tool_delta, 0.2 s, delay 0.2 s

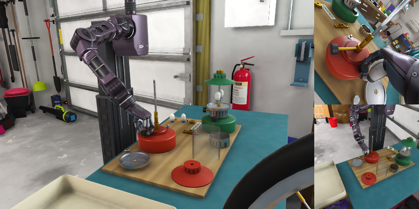R -67 367 899, 0 100 0, 98 0 -21, 23, tips 12 22 104, 20 58 106, 5 57 106, -8 34 55, -18 33 50. Base. Camera 1281, -1 28 96, 100 4 0

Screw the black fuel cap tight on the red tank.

R499499500500500521483t502514496i499491497m500492496r500500498l501500498 B500500500
